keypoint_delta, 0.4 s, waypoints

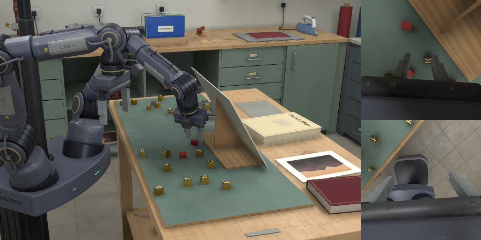R -189 460 1257, 0 100 0, -41 0 -91, 110. L 54 641 1519, 18 92 34, 88 0 -47, 40. Base. Camera 1587, 0 36 93, 100 0 0

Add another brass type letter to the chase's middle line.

R500500500 L521536481495498516489498502 B500500500
